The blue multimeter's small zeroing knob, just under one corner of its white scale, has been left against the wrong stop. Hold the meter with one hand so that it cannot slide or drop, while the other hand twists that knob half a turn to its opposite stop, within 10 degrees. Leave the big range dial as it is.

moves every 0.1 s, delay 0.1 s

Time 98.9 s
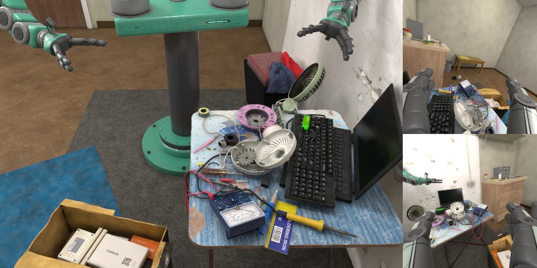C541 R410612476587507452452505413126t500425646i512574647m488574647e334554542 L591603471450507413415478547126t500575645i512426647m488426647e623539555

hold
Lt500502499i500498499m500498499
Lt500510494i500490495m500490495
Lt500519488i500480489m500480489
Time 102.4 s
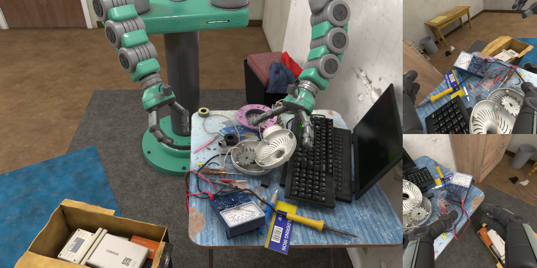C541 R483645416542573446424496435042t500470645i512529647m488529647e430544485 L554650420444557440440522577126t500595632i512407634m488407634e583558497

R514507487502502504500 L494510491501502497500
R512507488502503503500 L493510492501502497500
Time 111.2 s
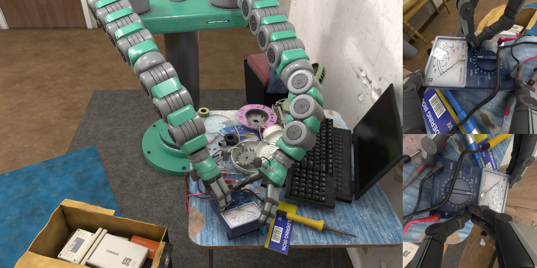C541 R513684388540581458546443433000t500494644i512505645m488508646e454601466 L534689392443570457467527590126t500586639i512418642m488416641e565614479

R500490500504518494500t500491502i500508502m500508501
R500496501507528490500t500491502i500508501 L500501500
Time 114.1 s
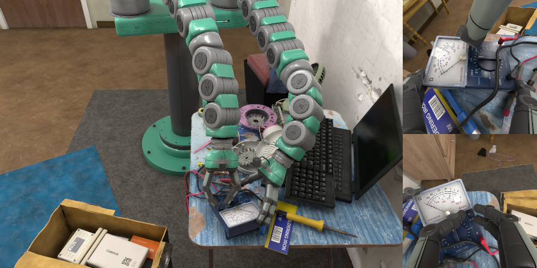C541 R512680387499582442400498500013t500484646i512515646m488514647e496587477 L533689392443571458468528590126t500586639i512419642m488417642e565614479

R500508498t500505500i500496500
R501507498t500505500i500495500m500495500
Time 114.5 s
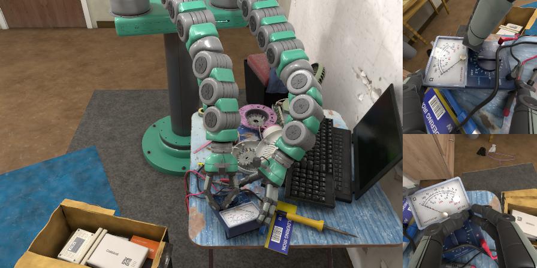C541 R512683387498582442400498500002t500491645i512510646m488509647e496591477 L533689392443571458468528590126t500586639i512419642m488417642e565614479

R501506499499494503500i500495500m500501500
R500506499499486506500t500501499i500498499m500496498
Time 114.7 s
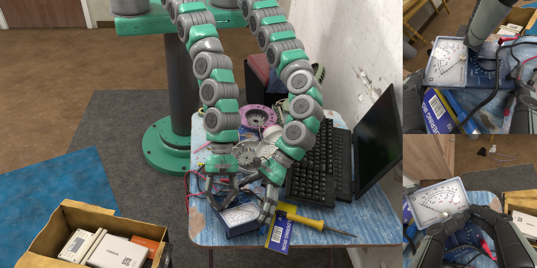C541 R513683386498581442400497499000t500494645i512507647m488509647e496591476 L534689392443571458467528590126t500586639i512419642m488417642e565614479

R500506499498475511500t500502498i500498498m500495497
R499506500498466515500m500494498
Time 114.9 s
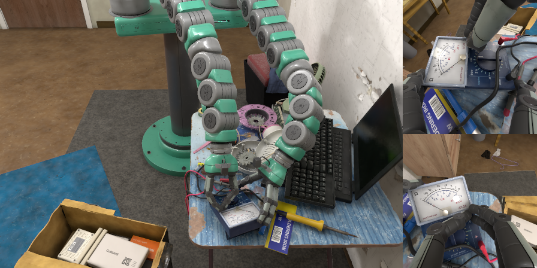C541 R513683386501581441401492487000t500495644i512506646m488509646e495590476 L534689392443571458467528590126t500586639i512419642m488417642e565614479

R500505500497461517500m500495499
R499505501496461517500
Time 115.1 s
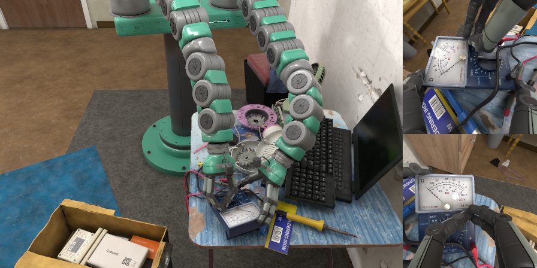C541 R513683386507580440409480463000t500494644i512505645m488509646e491588474 L534689392443571458467528590126t500586639i512419642m488417642e565614479

R499506501496463515500e473499488
R499506500496465514500e472503489
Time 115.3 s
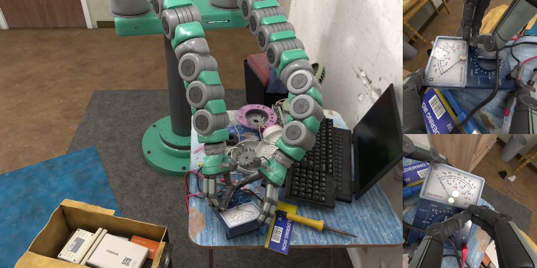C541 R513683387514579440426468441000t500494643i512505645m488509646e486586471 L534689392443570458467528590126t500586639i512419642m488417642e565614479

R499505500496466514500e470507490
R498505500495466514500e467511491
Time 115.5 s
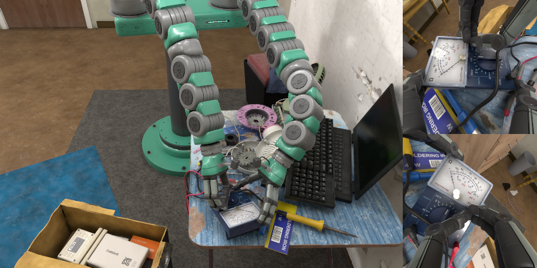C541 R514683387520579442446460426000t500494643i512505645m488509646e481585469 L534689392443570458467528590126t500586639i512419642m488417642e565614479

R498506500495466514500t500504499i500499500m500494498e465516493
R499506500494464514500e463520494
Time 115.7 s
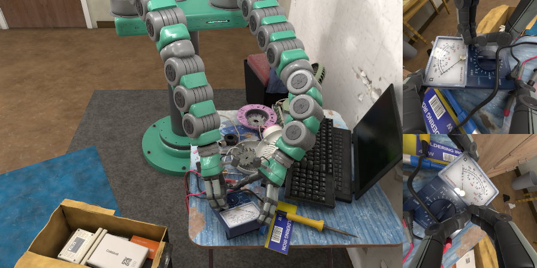C541 R514684387525579445469452418000t500494643i512505645m488509646e475586468 L534689392443570458467528590126t500586639i512419642m488417642e565614479

R498505500494464513500t500505498i500497499m500493497e464522494
R498506500495471511500e470522496
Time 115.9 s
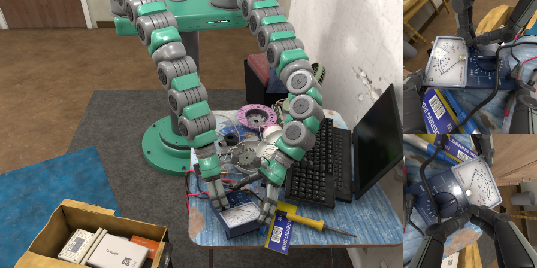C541 R514684388531580448496447415000t500494644i512505645m488508646e469588467 L534689392443570458467528590126t500586639i512419642m488417642e565614479

R499505499496480507500t500502499i500500499m500495499
R498505500498489503500
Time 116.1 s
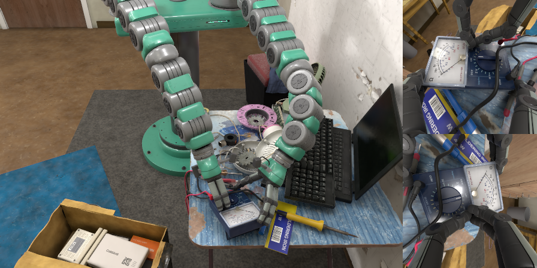C541 R514684388534580451515444418000t500494644i512504645m488507645e463592466 L533689392443570458467528590126t500586639i512419642m488417642e565614479

R498504499500496501500t500504498i500499499m500495499
hold
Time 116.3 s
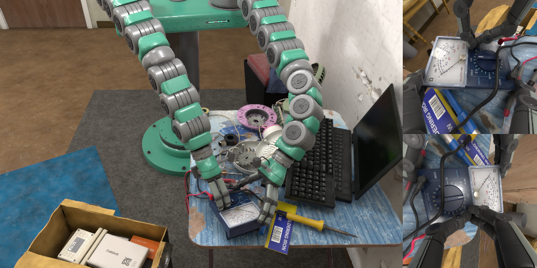C541 R514684388536580452521443420000t500494644i512505645m488507645e460594466 L533689392443570458467528590126t500586639i512419642m488417642e565614479

Rt500506498i500497500m500494499
R498503500
R498498501t500499500i500503501m500500499
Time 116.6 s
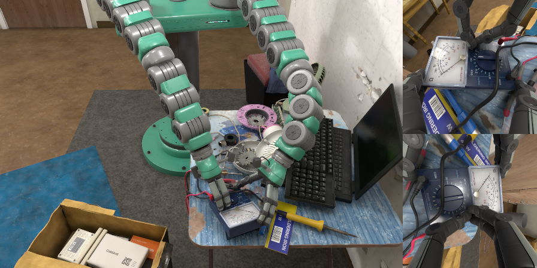C541 R514684388536581453521444420000t500494644i512505645m488507645e460594466 L533689392443570458467528590126t500586639i512419642m488417642e565614479

R497492502t500489501i500513501m500510501
R497485504501500501500t500482501i500515501m500516501
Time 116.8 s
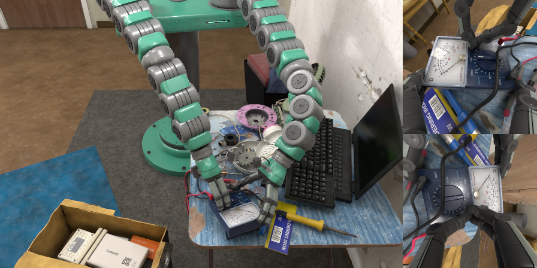C541 R513683388535581453521444420000t500494644i512505645m488507646e460594466 L533689392443570458467528590126t500586639i512419642m488417642e565614479

R496479506503500503500t500483501i500515501
R492471509504501504500t500490501i500510501
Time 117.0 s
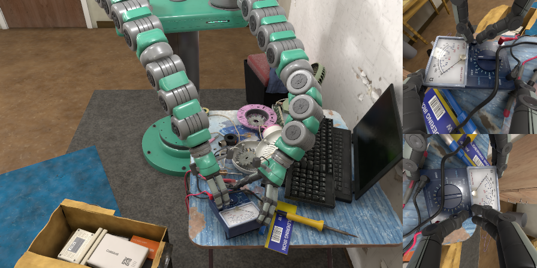C541 R513680389535581453521444420011t500486645i512513646m488514646e459590467 L533689392443571458467528590126t500586639i512419642m488417642e565614479

R487465510505502504500
R488470509504501504500
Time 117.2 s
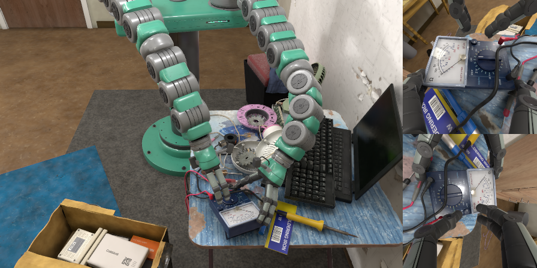C541 R511675391533583455522447418027t500477645i512521646m488521647e460584468 L533689392443571458468528590126t500586639i512419642m488417642e565614479

R491482507503501503500
R495492504
